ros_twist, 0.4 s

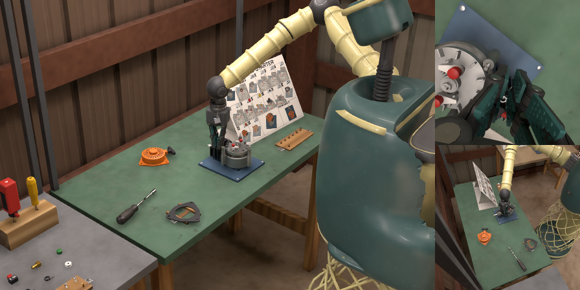R 727 -143 112, 0 0 -100, 95 32 0, 9. Base. Camera -509 1472 1279, 53 -69 -50, -79 -61 0

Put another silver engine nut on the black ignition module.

twist: {linear: {x: -0.001, y: 0.001, z: -0.013}, angular: {x: 0.00, y: 0.00, z: 0.00}}
gripper: {position: 0.000}
cmd_vel: {linear: {x: 0.000, y: 0.000}, angular: {z: 0.000}}
